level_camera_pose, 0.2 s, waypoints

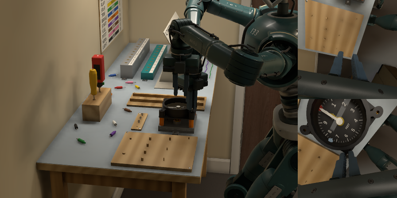R 151 715 1664, -1 100 0, 82 1 58, 8. L 100 591 1493, 0 100 0, 99 0 -16, 21. Base. Camera 809, 0 38 92, 100 1 0
R538679666499600500582501558008 L525648623500600500599500484021 B500500500

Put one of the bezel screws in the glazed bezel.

R538681666500600500582500558000 L525648623500600500599500483021
